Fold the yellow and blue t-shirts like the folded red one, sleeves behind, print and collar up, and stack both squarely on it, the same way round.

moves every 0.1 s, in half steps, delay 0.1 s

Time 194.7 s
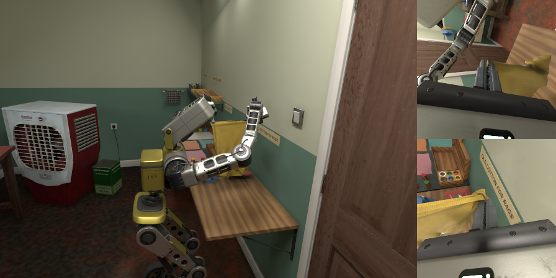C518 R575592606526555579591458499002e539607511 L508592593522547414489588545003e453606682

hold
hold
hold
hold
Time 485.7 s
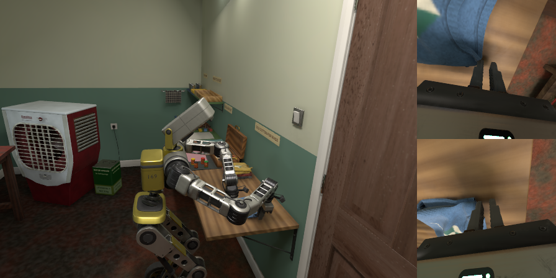C518 R572703535487598518521520404013e533651469 L538703529512599488522485404013e522635606

R505452482492498498503 L504454497492498498505
R503448481494492499500 L503450506494488499500
R499450479494488499503 L502450517498480499504
R498454478496486500500 L503454524500480500500
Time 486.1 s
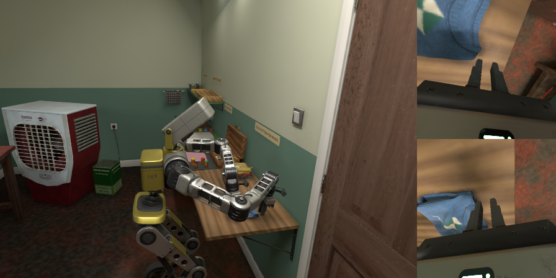C518 R572693531489599512524514404016e534646468 L539693528513597482525479405018e523630609

R497458480496488498500 L501460528500482500500
R498468486498492499500 L502468526500486500500
R497478492497494501500 L500478518500490500500
R500490496 L502490510
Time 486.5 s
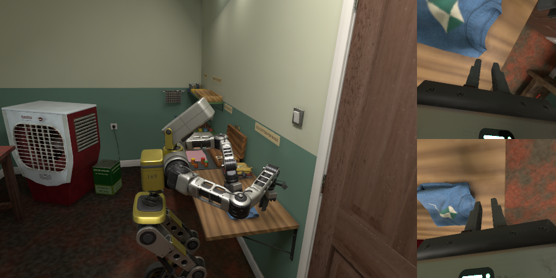C518 R572684527489599508532511406019e534642467 L539684534516597484537479410022e523625614

L501498503502498501503
L500500500
hold
hold
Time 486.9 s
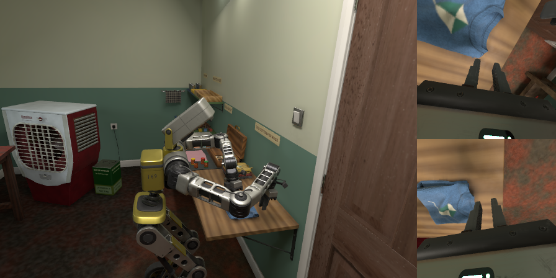C518 R572683526488599507533511406019e534641467 L539683535516598485540480411025e522624615

hold
R499498493501496498500 L501500507499496502500
R499498484502492496500 L501498516497492505500
R499496475503486495500 L500496530496486507500
R500494469503482495503 L502494539495480509503
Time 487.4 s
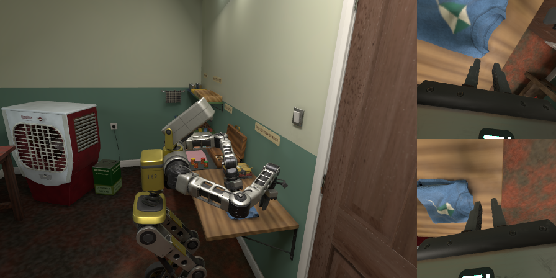C518 R572683525489599507536511407019e533641465 L539683536515598485543480412025e522624616

R498492461504478493500 L504494545494476511500
R495492457504474493500 L507496548494472512500
R491494457504474493500 L509496548494470512500
R490494463505474491500 L511496544493470514500
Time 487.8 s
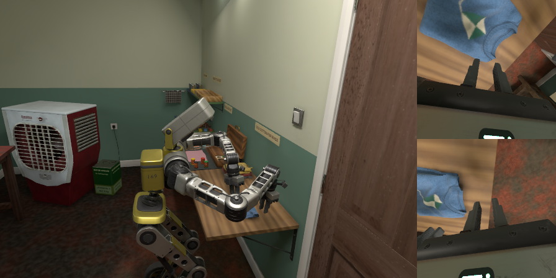C518 R571681516493599509554511416022e527640457 L540682547510598482561480424028e521625629

R487494469505472491500 L515498537493470514500
R482496473502472492503 L519498532495470513503
R478498477501470494500 L524500528495470513500
R474498480500470496500 L526502524494468512500
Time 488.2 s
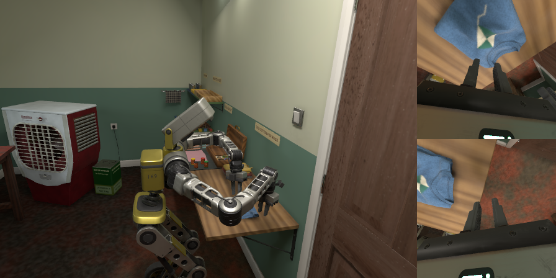C518 R568680510498599510568509427025e522639451 L543681554505598480577483438031e519627634

R469496482499468497500 L530504525494468512500
R464496482498468499503 L534504522493468514500
R462498482496468498500 L535504520493468514500
R462500482497468496500 L534506517494468512503
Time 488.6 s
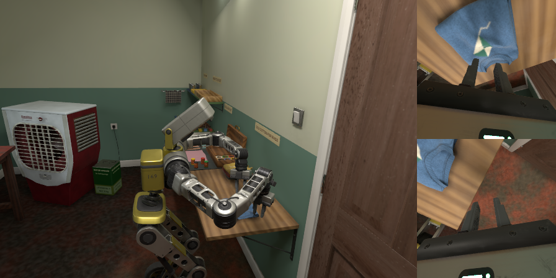C518 R561679505498600509585506448028e516638445 L550682560500597474592490462031e518630639

R463500485499468497500 L533506515494468512500
R463500490499470497503 L531506509494470512500
R464500495496472495500 L528508503494474511500
R466502500492474494500 L523510499494480511500
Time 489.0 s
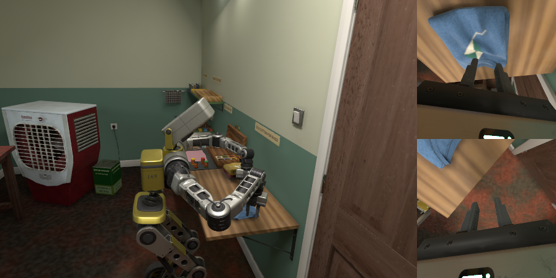C518 R553679502499600507595503469031e510637441 L557683563497595469599498484034e518632638

R464504508491474491500 L523512494494484511500
R460508516489474490503 L525516490496484512500
R461510523491476491500 L523516485496484512500
R465510529491476491500 L522516484494484511500
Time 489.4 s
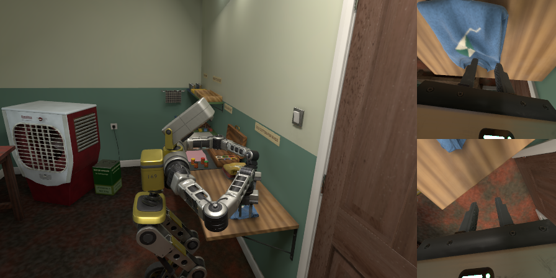C518 R545680504506600500599494489034e510637441 L563686561493594466600507497034e520635634

R469510534491474491500 L517516484494484511500
R474510536491476491500 L513518484496484512500
R483510536490480493500e540504532 L510516485497488510500
R490512537489484494500 L507514486497492505500
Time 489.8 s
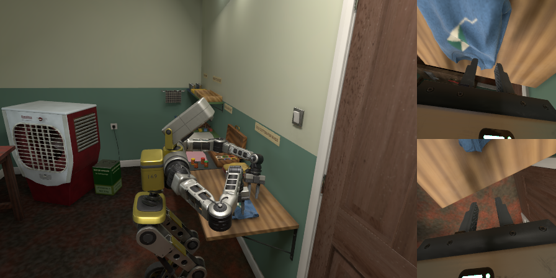C518 R539682511512599496599488505034e514639444 L566689558489592462599515507034e520637630

R493512539488490494500 L507512486
R491514543488494494500e554508557 L506510485500498500500
R491514547487494495500e556498565 L505512487
R492514550487494495500e555488567 L504512488
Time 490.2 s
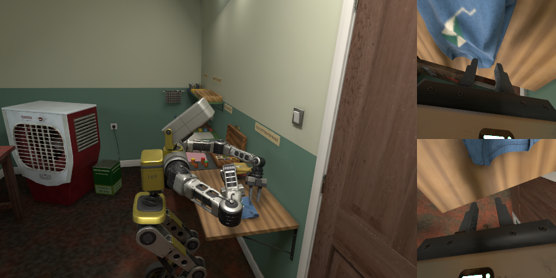C518 R537686521518598487597484516034e528640458 L567692554488591460598517511034e521639625

R493516548487494495500e550486569 L503512490
R492518546487494495500e545482570 L503512490
R492518541488494496500e536482570 L501510489
R494518537488496496500e530478567 L502510492
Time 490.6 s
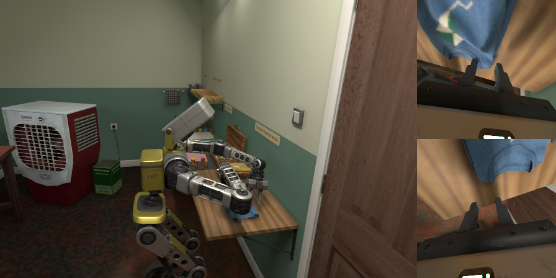C518 R535689530522595479596483521034e536638470 L568694552488591460598517511034e521640623

R496518534490498497500e524476562 L503510495
R497518532494498499500e518478552 L501510494
R499518529494500499500e515478550 L501510494
R498518526494500499500e512480547 L501508494
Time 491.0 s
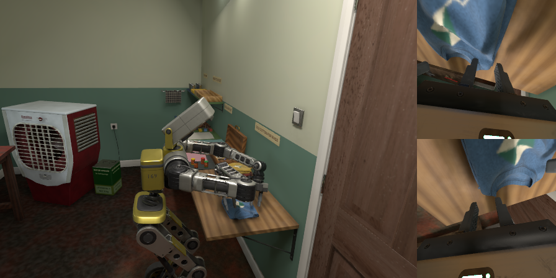C518 R534693537524593473595483525034e541633483 L568697551488591460598517511034e522642621

R500518522495500497500e508482545 L502508496
R500516518496500498500e506488532 L501508498
R503512513497500501500 L500506500
R501508507497500501500
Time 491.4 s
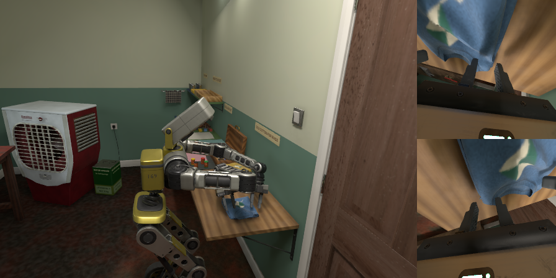C518 R534697542525591469595482525034e543629493 L569699550489591460598517511034e522642620

L500502500
hold
hold
hold
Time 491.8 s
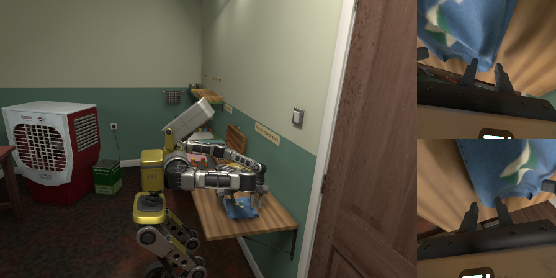C518 R534698543525591467595483525034e543630495 L569699550489591460598517511034e522643620

R501504503 L498502499
R501510503 L498506499
R501516503 L499514502
R502520501 L499518502
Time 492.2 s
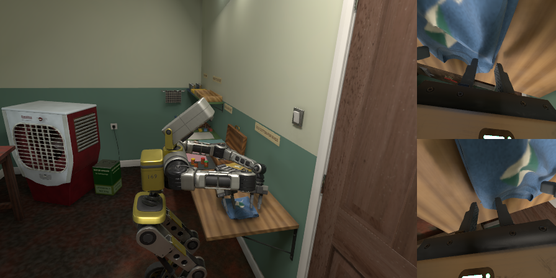C518 R534699543525591468595483525034e543630495 L568700550489591460598517511034e521643620

R502524501501500498500 L497518501
R501522503 L497516501499500502500
R501518503 L497514501
R501512503 L499510502
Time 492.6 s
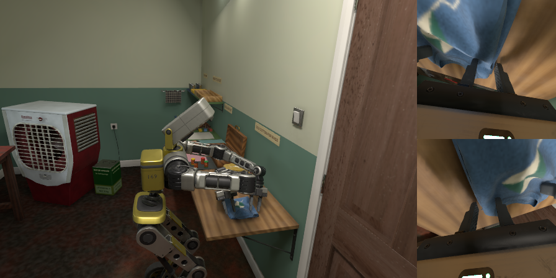C518 R535704544526591468595482525034e544633496 L568704550488591460598518511034e521645620

R500506500
L500502500
hold
L500500500
L500500500
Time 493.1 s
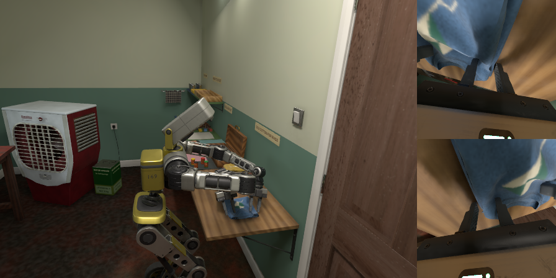C518 R535705544526591468595482525034e544634496 L568705550488591460598518511034e521646620

R501504498 L500502500
R502508496 L499504497
R504510497 L499506497
R504510497
R502512496 L501504498
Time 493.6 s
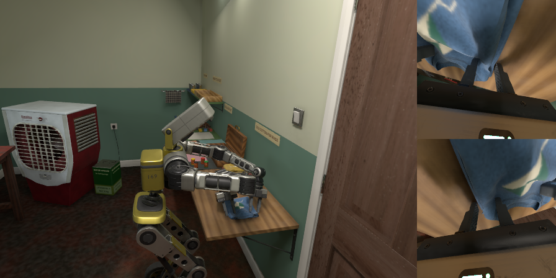C518 R535706544526591468595482525034e543635496 L567705550488591460598518511034e521646620

R503514495 L499506497
R503514495499500502503 L499506497
R503512495500500500497 L499506497500500500495
R502512496
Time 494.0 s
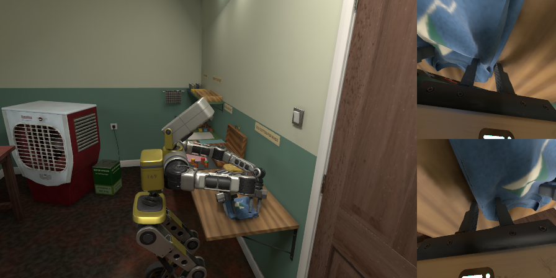C518 R535706544526591468595482526035e543635496 L567706550488591460598518511034e521647619

R502510496499498497489 L497506496501500503490
R505510496 L496506498500502504500
R505512496500498496484 L498506499498502504494
R506510497 L497508496498502504500
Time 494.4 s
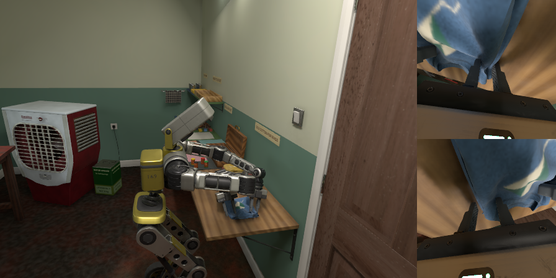C518 R535706544527591469595481526037e543635496 L567706549486591460597520511024e521647619

R504510497499498497490 L498508499500502504494
R504510497499498497490 L496508498
R502510496499498497496 L498508499501500503495
R504512497 L498508499500500504500
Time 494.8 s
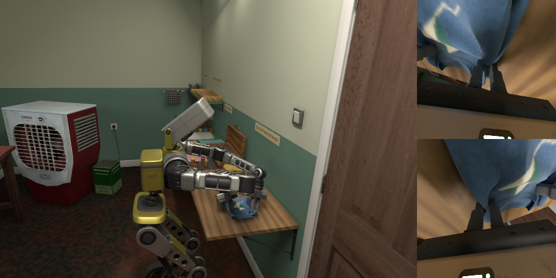C518 R537706544531590469593477527013e544634496 L566706549483590459597522509014e521647618

R504512497501500498494 L498510499500502504495
R504510497501498498494 L496508498500502504495
R504510497501498498500 L496510500
L496510500499502502500
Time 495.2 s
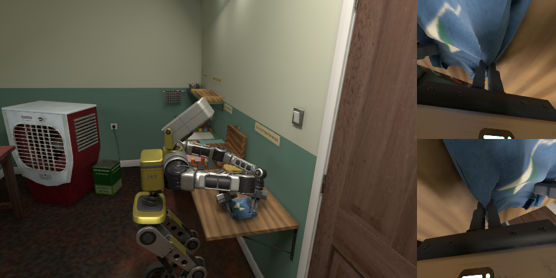C518 R537706544534589470592474528007e544634496 L565706549480589459596525508008e521647616

R504510497501500498500 L496510500500502504500
L498510499
L498510499
hold
